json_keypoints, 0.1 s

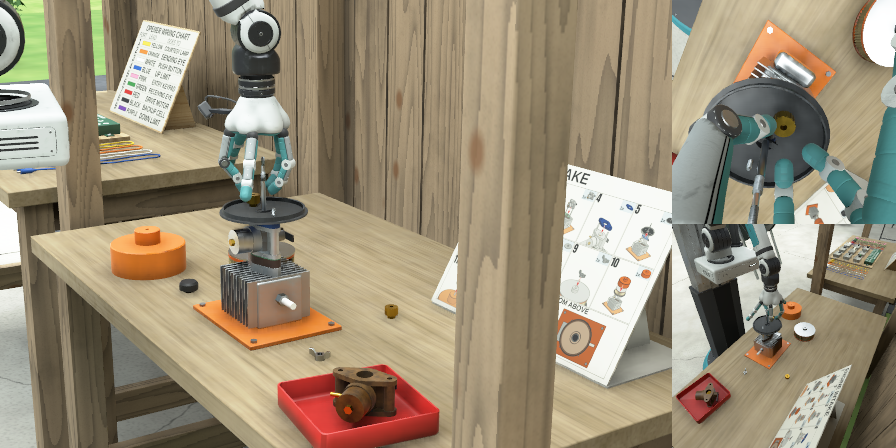R 474 -14 970, 0 0 -100, 99 -13 0, 34, tips 0 -25 146, 113 -37 129, 15 21 147, -15 20 147, -110 -35 132. Base. Camera 30 -1671 1395, 32 91 -28, 94 -33 0
{"arm": {"points": [473.5, -14.5, 1090.0, 446.8, -10.7, 970.0, 500.6, -17.9, 970.1], "thumb": [0.0, -24.7, 146.5], "index": [112.5, -36.6, 129.2], "middle": [15.0, 20.9, 146.6], "ring": [-14.8, 20.2, 146.5], "little": [-109.8, -35.3, 132.1]}, "base": [0.0, 0.0, 0.000]}

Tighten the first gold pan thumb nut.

{"arm": {"points": [487.3, -11.2, 1076.0, 460.0, -7.1, 956.1, 514.1, -14.3, 956.0], "thumb": [0.0, -25.7, 146.5], "index": [112.6, -36.7, 129.1], "middle": [15.6, 21.4, 146.6], "ring": [-14.8, 20.3, 146.5], "little": [-113.6, -36.5, 128.3]}, "base": [-0.1, -0.2, 0.000]}
